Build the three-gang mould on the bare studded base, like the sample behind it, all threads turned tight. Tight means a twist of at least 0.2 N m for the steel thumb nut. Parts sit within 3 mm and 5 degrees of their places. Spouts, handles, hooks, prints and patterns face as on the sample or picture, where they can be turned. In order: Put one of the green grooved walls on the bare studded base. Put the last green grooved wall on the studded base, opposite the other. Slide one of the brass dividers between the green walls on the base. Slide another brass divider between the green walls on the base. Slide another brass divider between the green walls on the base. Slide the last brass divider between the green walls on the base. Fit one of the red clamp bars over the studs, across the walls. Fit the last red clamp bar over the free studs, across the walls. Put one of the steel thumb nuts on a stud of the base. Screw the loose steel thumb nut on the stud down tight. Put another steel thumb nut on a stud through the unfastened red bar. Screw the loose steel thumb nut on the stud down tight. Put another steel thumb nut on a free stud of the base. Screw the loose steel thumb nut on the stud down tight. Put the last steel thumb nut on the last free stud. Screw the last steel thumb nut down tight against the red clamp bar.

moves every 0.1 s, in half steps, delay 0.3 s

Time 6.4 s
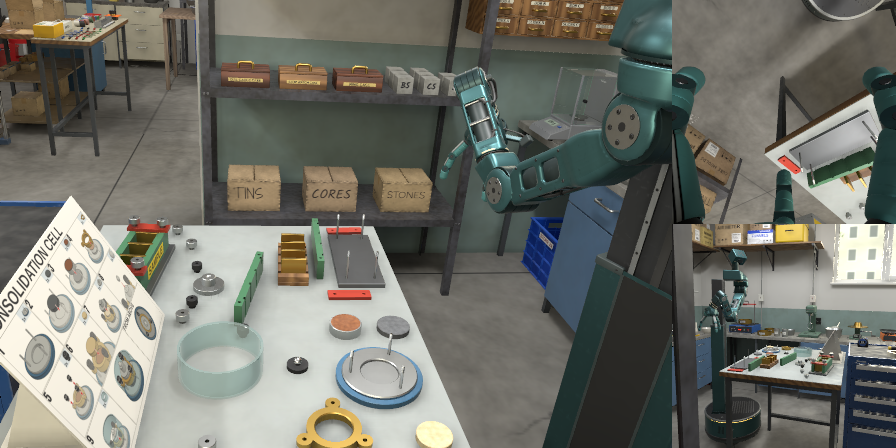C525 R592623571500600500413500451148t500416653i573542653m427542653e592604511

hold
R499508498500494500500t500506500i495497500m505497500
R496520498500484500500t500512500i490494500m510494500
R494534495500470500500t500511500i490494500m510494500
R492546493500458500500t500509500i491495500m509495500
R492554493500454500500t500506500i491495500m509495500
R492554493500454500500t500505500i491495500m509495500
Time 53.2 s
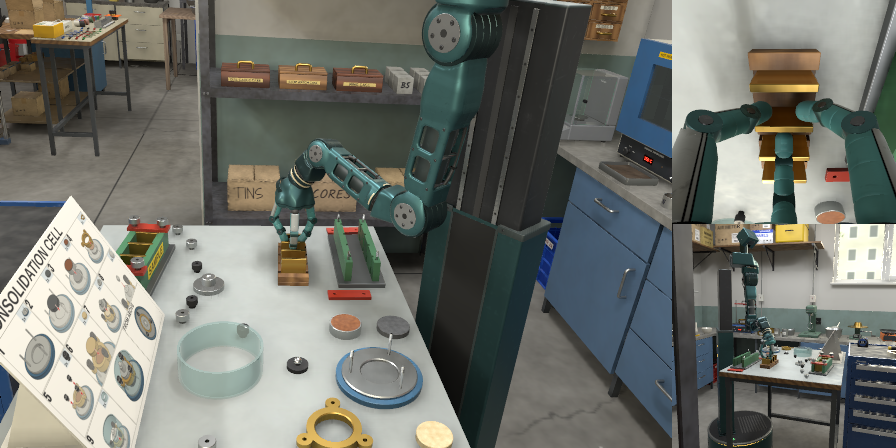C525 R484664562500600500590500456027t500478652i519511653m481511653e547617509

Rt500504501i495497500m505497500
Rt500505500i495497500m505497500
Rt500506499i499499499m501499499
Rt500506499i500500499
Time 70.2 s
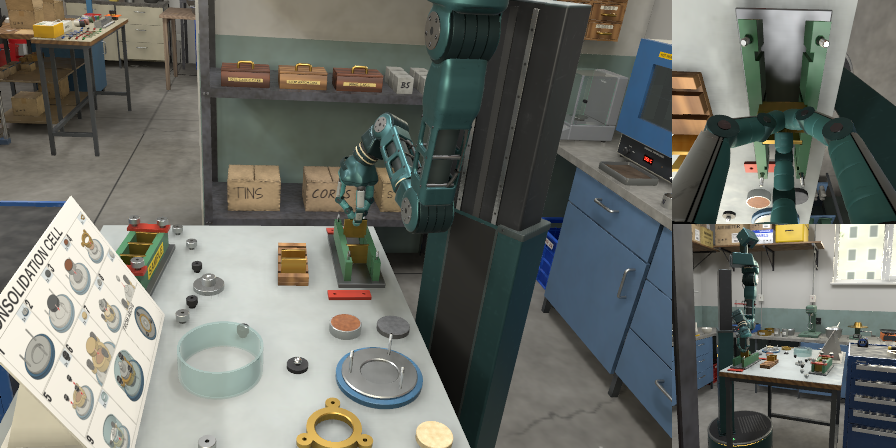C525 R522653576502600497592497460001t500494649i505503651m487508653e551617511

R500538500
R500532500
R500522500
R500510500
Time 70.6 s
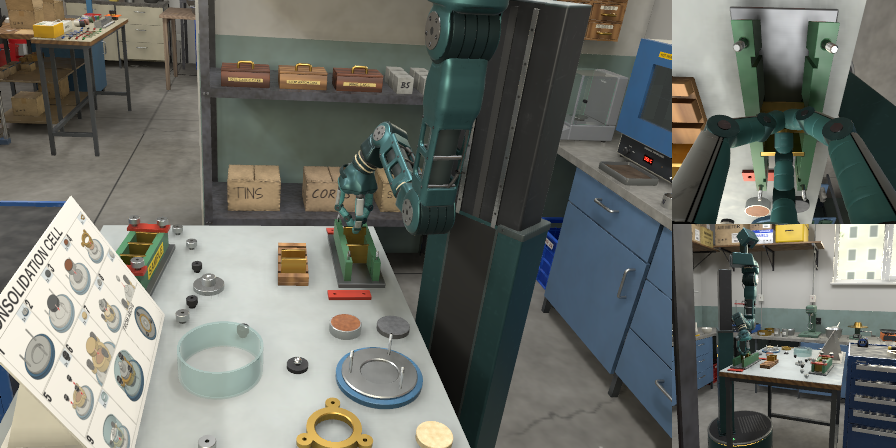C525 R522660577502600496592497460001t500494649i505503651m487508653e552617510

hold
hold
Rt500520486i470482471m536479470
Rt500508494i484491486m522487485
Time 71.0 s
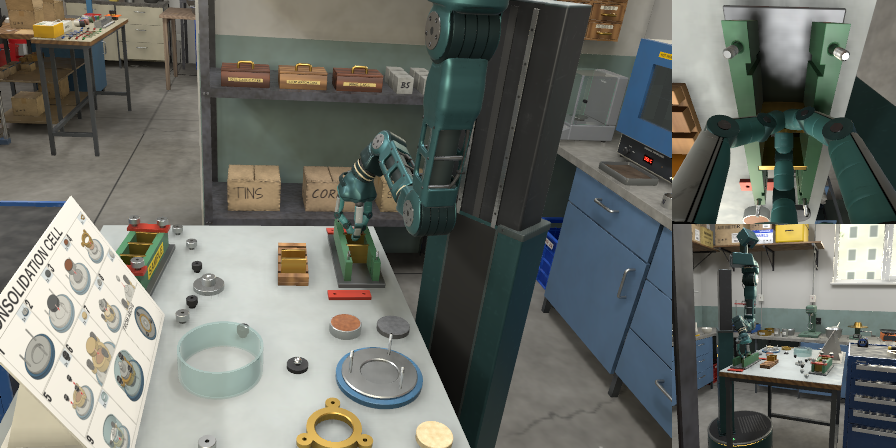C525 R522664577502600497592497460001t500494649i505503651m487508653e552617508

R500498500t500492502i504502499m504498497
Rt500487504i512507502m497502500
Rt500487504i512507502m496502500
Rt500491503i511506502
Rt500494501i510506502
Ri510506503
R500498500t500494502i510506504m501500500
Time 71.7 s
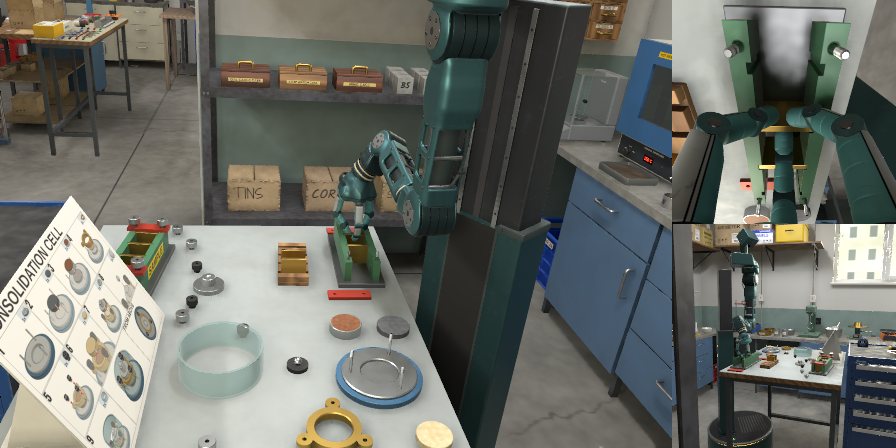C525 R522663576502600497592497460014t500484651i511506651m484509653e552617508

R500478500i511506504
R499456498t500491502i513507503m498501499
R489444493500490500500t500492501i510506502m498501500
R479446483501478502500t500499500i499500500
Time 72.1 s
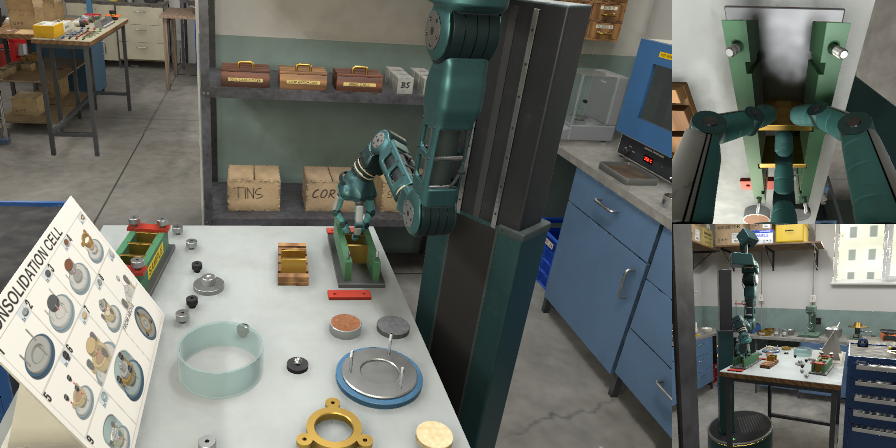C525 R522663576502600497592497460020t500482651i514508651m483510653e552617509

R457456467501462502500t500503499i495497499
R435466452501450502500i494496499
R422478442501442502500
R417486438500440503500i498499499
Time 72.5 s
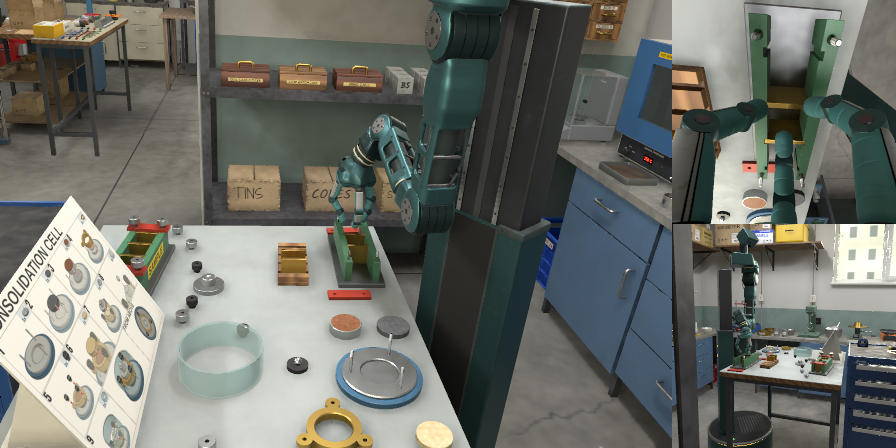C525 R520653575502600498594498467035t500474653i526515654m481511652e551617511

R415492436500440503500
R417496438500440503500
R427502445500446503500
R439508454497452502500
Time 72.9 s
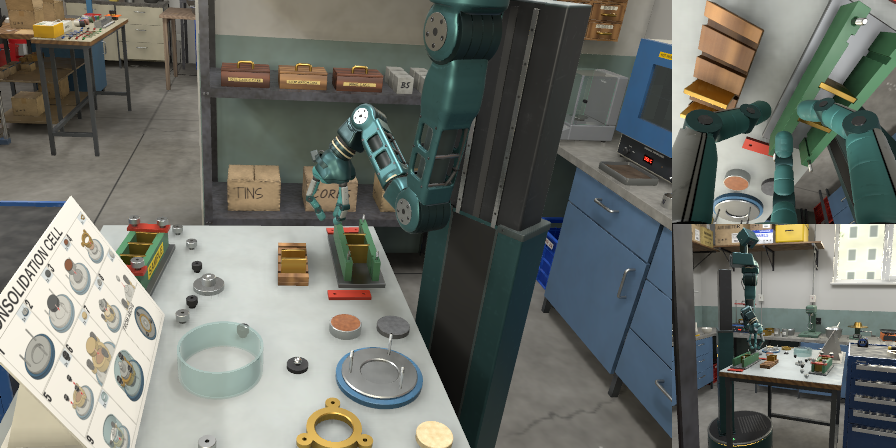C525 R504647564502600500600498507028t500477652i520512653m481511653e549617512

R457522467497464502500
R471534479498474501500
R487540490500486500500
R498536497
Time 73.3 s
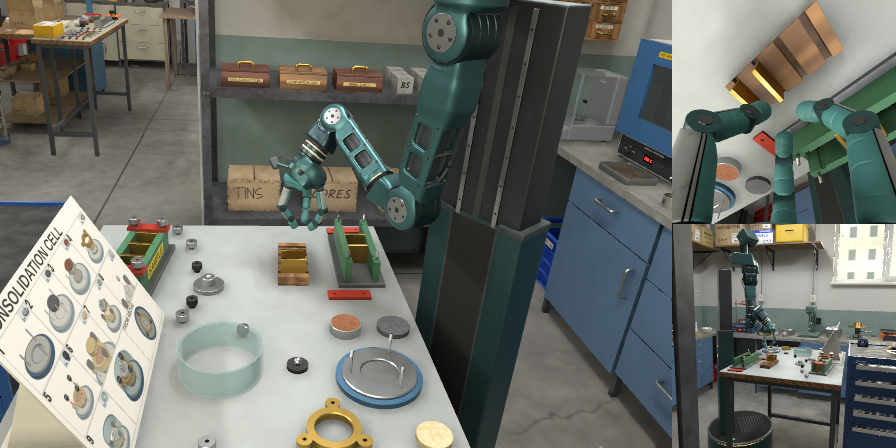C525 R489647552501600500589499545028t500477652i519511652m481511653e544616514

R502524499
hold
hold
hold
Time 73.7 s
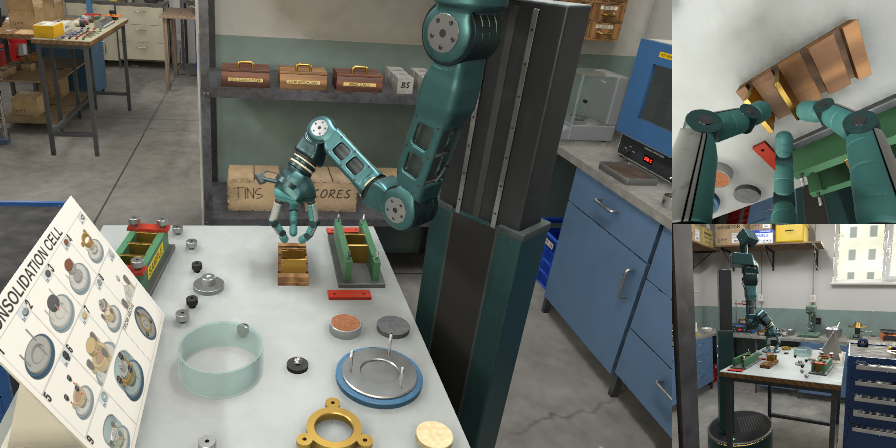C525 R485655549501600500583500556028t500477652i519511652m481511653e543616514

R501518502500500503500
R501536502500498503500
R501538502
R500530500
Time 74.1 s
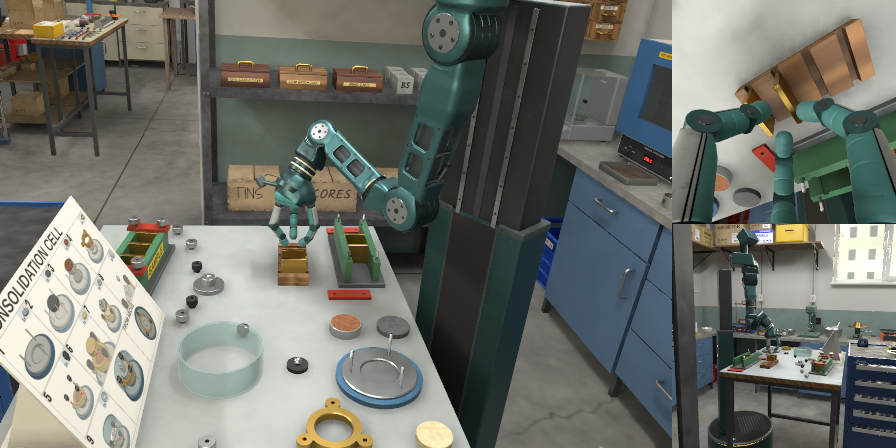C525 R485656549500600500583500556028t500477652i519511652m481511653e544616513

hold
R500506500
R498500501
Rt500505500i496498500m505497500
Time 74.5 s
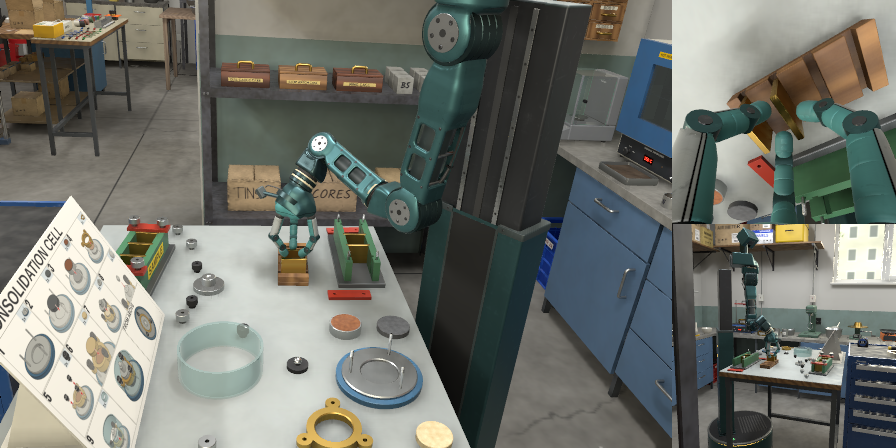C525 R485664549499600499583501556028t500477652i519511652m481511653e545617512

hold
Rt500505500i496498500m505497500
Rt500505500i496498500m505497500
Rt500505500i496498500m505497500
Rt500505500i496498500m505497499
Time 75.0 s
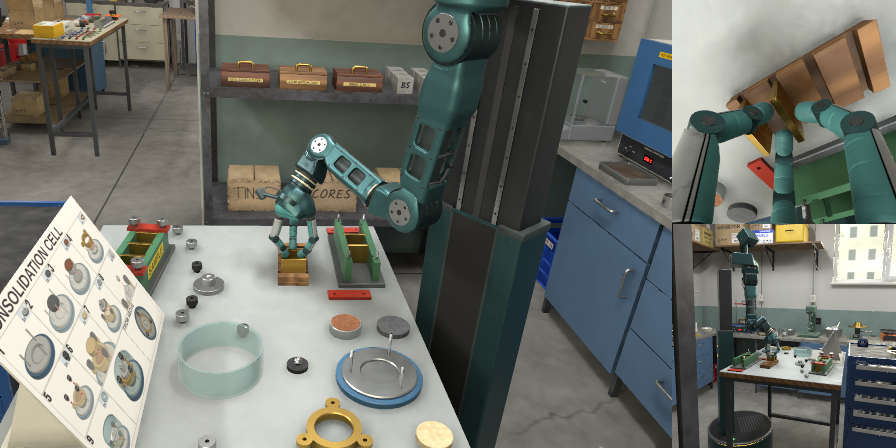C525 R485664549499600500583501556021t500481652i517510652m484509653e545617512

Rt500505500i498499500m506497499
Rt500505500i500500499m501500500
Rt500505500
Rt500506499i499500499
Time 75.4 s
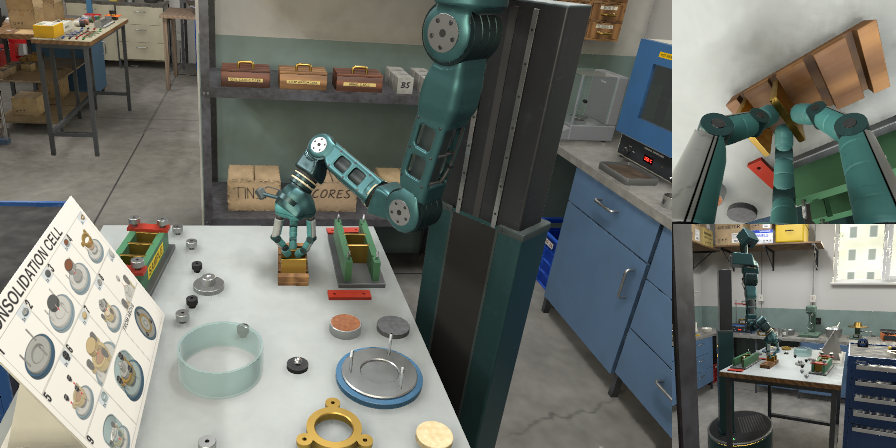C525 R485664549499600500583501556011t500487653i514508653m489506653e545617512

Rt500506497i492496497m508495496
Rt500516490i477487486m523487484
Rt500525481i465480471m533481470
Rt500528479i462478466m534480466
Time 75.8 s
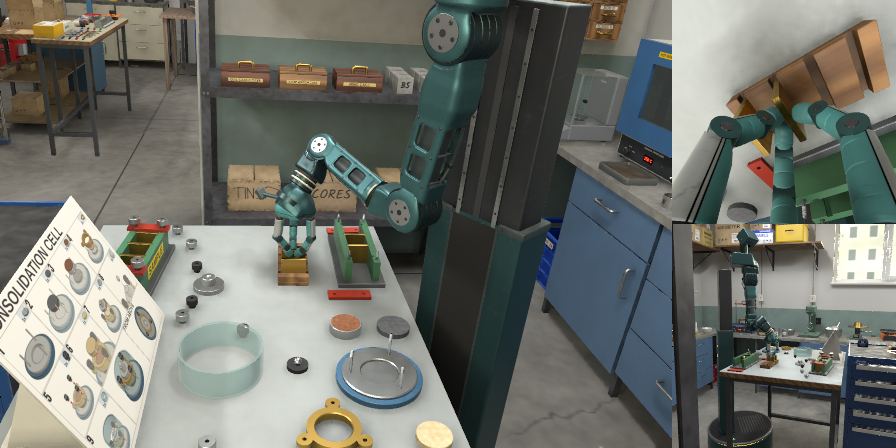C525 R485664549499600500583501556009t500491653i515509653m490506653e545617512

Rt500528479i463479468
hold
hold
R500474500
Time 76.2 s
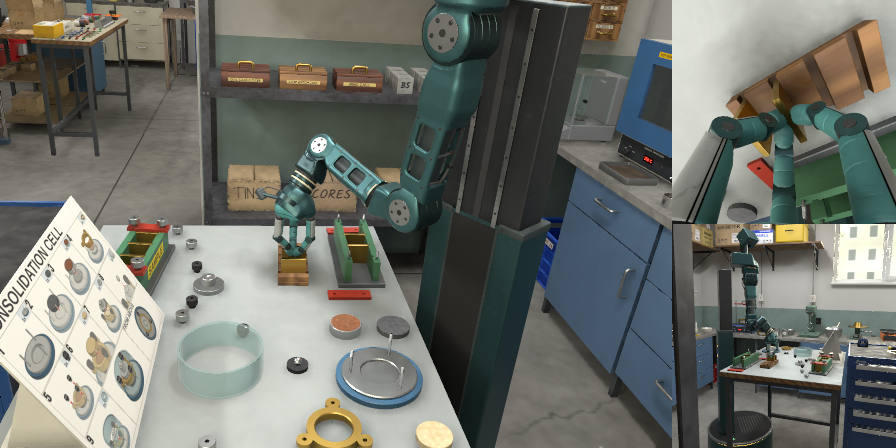C525 R485664549499600500583501556002t500494651i513508652m494503651e545617512

R500450500
R496428501
R490418500
R480420503502498499500
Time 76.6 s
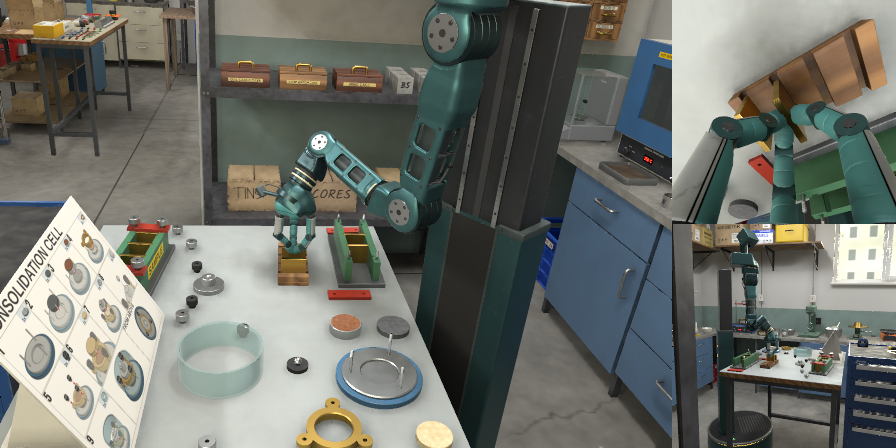C525 R485661549499600500583501556001t500495651i513508652m494503651e545617512

R472432506504496499500
R474450505506496501500
R478462504506498501500
R488478501
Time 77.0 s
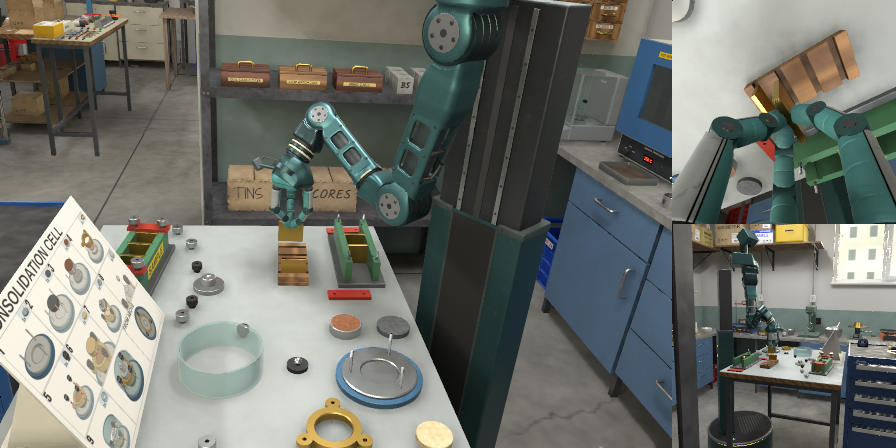C525 R482644550499600501582500557001t500495651i513508652m494503651e540616517

hold
hold
hold
R500500500 B497500500
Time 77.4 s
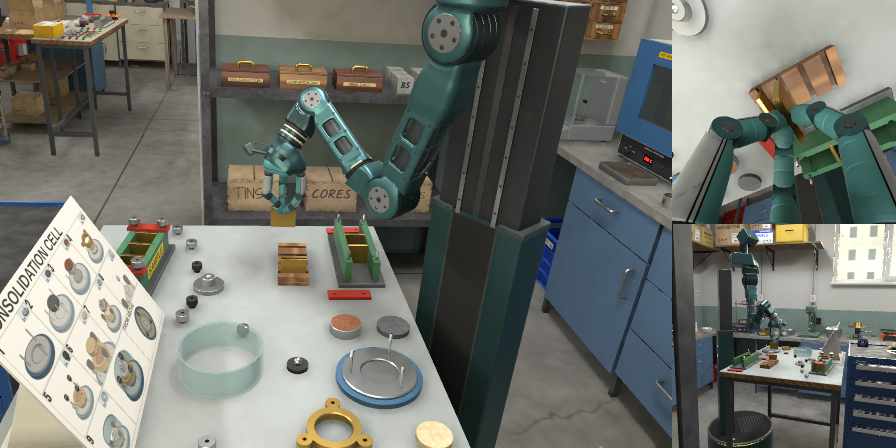C525 R478638551499600504581499558001t500495651i513508652m494503651e535614520

B487500500
B473500500
B460500500
B449500500
B441500500
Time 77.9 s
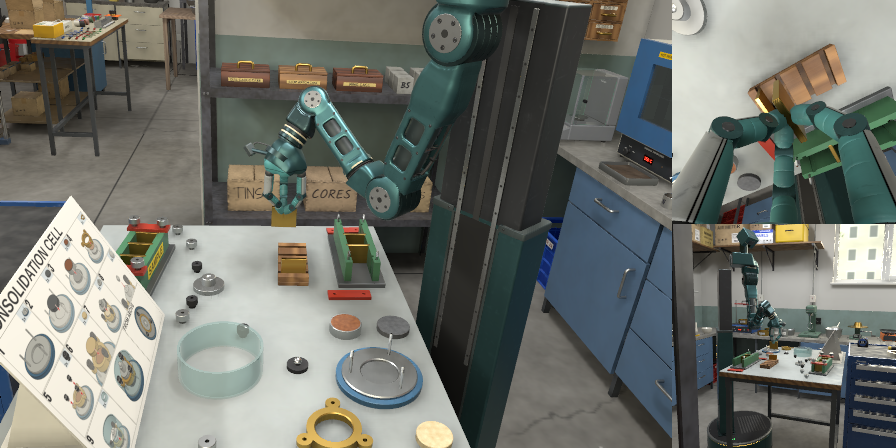C525 R479638551499600504581498558001t500495651i513508652m494503651e536614522

B437500500
B437500500
B441500499
B448500499
